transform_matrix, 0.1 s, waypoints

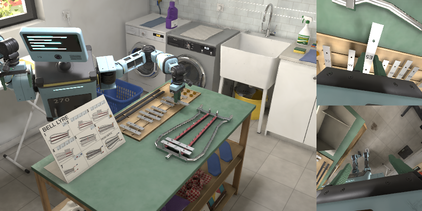R 361 -238 385, 0 0 -100, 0 -100 0, 110. L 231 665 88, 0 1 -100, 60 -80 -1, 24. Base. Camera 1956 20 1145, -82 25 -51, 29 96 0
right matrix: 1.000 0.000 -0.001 0.361 0.000 -1.000 -0.001 -0.238 -0.001 0.001 -1.000 0.385; gripper: 0.110
left matrix: 0.798 0.603 -0.004 0.231 0.603 -0.797 0.007 0.665 0.001 -0.008 -1.000 0.088; gripper: 0.024
base: 0.000 0.000 0.000

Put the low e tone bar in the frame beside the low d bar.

right matrix: 1.000 0.000 0.000 0.360 0.000 -1.000 0.000 -0.237 0.000 0.000 -1.000 0.386
left matrix: 0.795 0.607 0.005 0.328 0.607 -0.795 -0.003 0.640 0.002 0.005 -1.000 0.088; gripper: 0.000
